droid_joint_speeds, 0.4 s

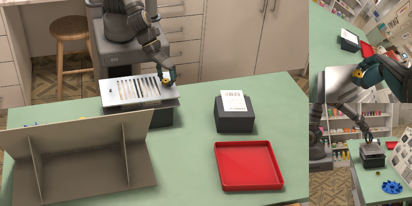R joints 25 11 31 121 35 22 -64, 472 95 920, 0 -2 -100, 80 60 -1, 20, tips 14 24 104, 20 56 105, 4 56 105. Torso joints 511. Base. Camera 1562 -179 1748, -75 16 -64, 21 98 0

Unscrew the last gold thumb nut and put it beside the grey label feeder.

[0.00, 0.80, 0.10, -1.00, -0.71, 1.42, -1.23, 0.94, 0.000, 0.000, 0.000, 0.000, 0.000, 0.000, 0.000, 0.000, 0.000, 0.000, 0.000, 0.000, 0.000]
